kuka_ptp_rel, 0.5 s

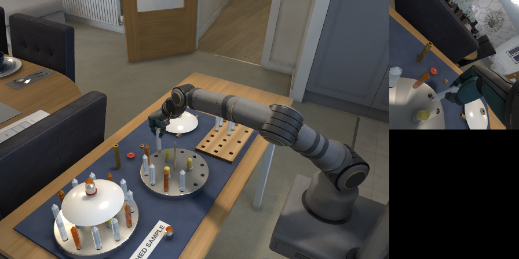R joints -43 51 -60 75 49 41 -10, 644 55 951, -1 0 -100, 99 -16 -1, 4, tips 13 28 104, 13 52 105, 6 37 53. Torso joints 508. Base. Camera 143 774 1607, 36 -72 -59, -88 -47 4

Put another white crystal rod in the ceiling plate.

PTP_REL {A1 0.25, A2 0.56, A3 0.44, A4 -0.34, A5 0.07, A6 -0.36, A7 0.27}
GRIP(0.0)
